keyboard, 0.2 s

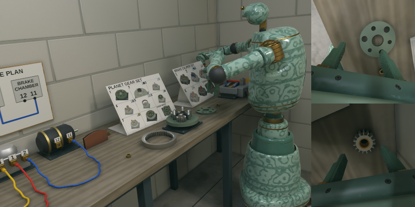R 372 485 2247, 1 100 1, -72 0 69, 72. L 316 414 1570, -19 98 -6, -33 -1 94, 72. Base. Camera 557, -2 28 96, 100 9 0

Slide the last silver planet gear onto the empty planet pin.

R> a2 f5 s1
